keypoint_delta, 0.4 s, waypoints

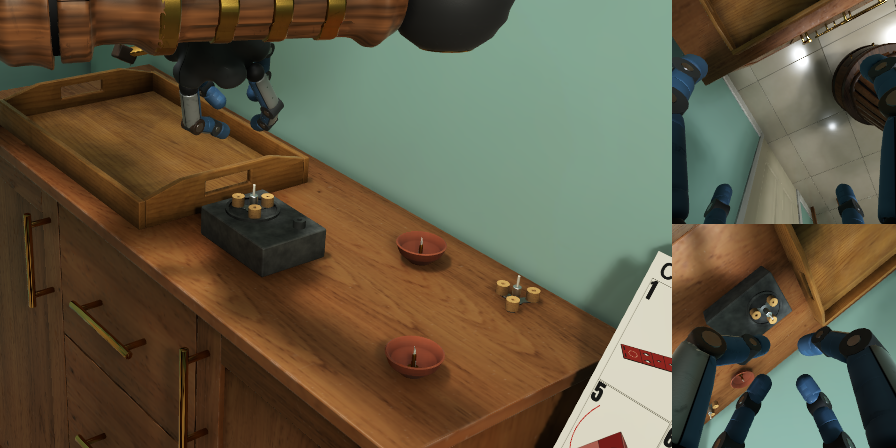R -90 538 1367, 20 84 51, 55 -52 65, 48, tips 0 -34 179, 34 0 179, 0 34 179, -34 0 179. L -575 393 1619, 6 100 1, 85 -4 -53, 195, tips 0 110 179, 110 0 179, 0 -110 179, -110 0 179. Camera 758, 3 45 89, 100 -7 0

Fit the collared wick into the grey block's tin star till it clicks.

R495504485500498510504487512t500499499i500500500m500501501r500500500 L500500501501501499501501499
